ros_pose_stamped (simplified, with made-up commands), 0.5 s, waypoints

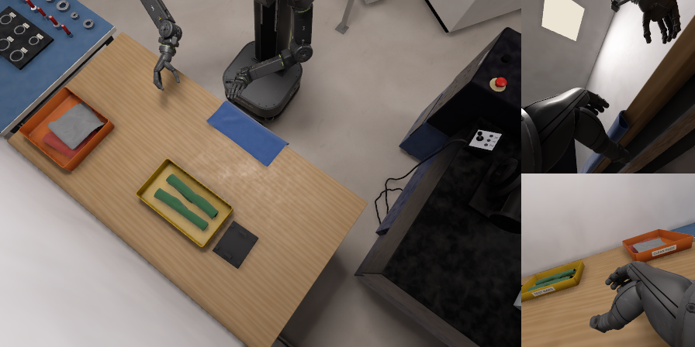R 638 -30 951, 40 75 -53, 88 -47 0, 56, tips 12 5 104, 18 74 105, 3 73 105, -11 74 102, -23 74 92. L 501 159 804, 93 35 -8, -8 -3 -100, 75, tips 13 5 105, 17 -83 106, 3 -83 105, -10 -83 102, -23 -80 90. Base. Camera 1031 669 2095, -24 -16 -96, -55 83 0
right_pose: {position: {x: 0.6376, y: -0.0300, z: 0.9506}, orientation: {x: -0.750, y: -0.450, z: -0.416, w: 0.250}}
right_gripper: {position: 0.0562}
right_thumb: {thumb_x: 0.0124, thumb_y: 0.0047, thumb_z: 0.1043}
right_index: {index_x: 0.0177, index_y: 0.0737, index_z: 0.1053}
right_middle: {middle_x: 0.0034, middle_y: 0.0733, middle_z: 0.1049}
right_ring: {ring_x: -0.0108, ring_y: 0.0738, ring_z: 0.1022}
right_little: {little_x: -0.0227, little_y: 0.0741, little_z: 0.0920}
left_pose: {position: {x: 0.5015, y: 0.1586, z: 0.8044}, orientation: {x: -0.603, y: 0.420, z: -0.386, w: 0.557}}
left_gripper: {position: 0.0755}
left_thumb: {thumb_x: 0.0125, thumb_y: 0.0048, thumb_z: 0.1046}
left_index: {index_x: 0.0174, index_y: -0.0834, index_z: 0.1056}
left_middle: {middle_x: 0.0031, middle_y: -0.0832, middle_z: 0.1055}
left_ring: {ring_x: -0.0103, ring_y: -0.0834, ring_z: 0.1019}
left_little: {little_x: -0.0231, little_y: -0.0801, little_z: 0.0897}
base: {forward: 0.0000, left: 0.0000, turn_left: 0.000}

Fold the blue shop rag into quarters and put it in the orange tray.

right_pose: {position: {x: 0.6374, y: -0.0300, z: 0.9507}, orientation: {x: -0.750, y: -0.450, z: -0.416, w: 0.250}}
right_gripper: {position: 0.0561}
right_thumb: {thumb_x: 0.0125, thumb_y: 0.0046, thumb_z: 0.1042}
right_index: {index_x: 0.0177, index_y: 0.0738, index_z: 0.1053}
right_middle: {middle_x: 0.0034, middle_y: 0.0738, middle_z: 0.1049}
right_ring: {ring_x: -0.0104, ring_y: 0.0737, ring_z: 0.1021}
right_little: {little_x: -0.0230, little_y: 0.0759, little_z: 0.0919}
left_pose: {position: {x: 0.5320, y: 0.1659, z: 0.8152}, orientation: {x: -0.604, y: 0.421, z: -0.386, w: 0.556}}
left_gripper: {position: 0.0750}
left_thumb: {thumb_x: 0.0126, thumb_y: 0.0047, thumb_z: 0.1046}
left_middle: {middle_x: 0.0031, middle_y: -0.0833, middle_z: 0.1055}
left_ring: {ring_x: -0.0102, ring_y: -0.0835, ring_z: 0.1017}
left_little: {little_x: -0.0238, little_y: -0.0830, little_z: 0.0882}
base: {forward: 0.0000, left: 0.0001, turn_left: 0.000}
